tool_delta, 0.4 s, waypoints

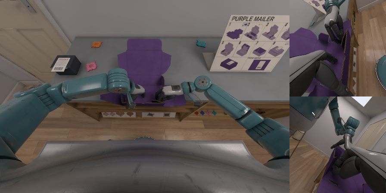R 79 491 227, -50 85 -13, -86 -50 8, 0, tips 14 42 123, 22 51 126, 4 49 125. L -49 487 221, -21 96 -18, -68 -28 -68, 96, tips 15 13 123, 21 -105 124, 4 -107 125. Base. Head 0 63. Camera 1280, 0 89 45, 100 0 0

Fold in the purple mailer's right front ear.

R492448444498486492500t501502499i500498500m500500500 L502499510494501502500t500499500i500500500m503484497 B500500500
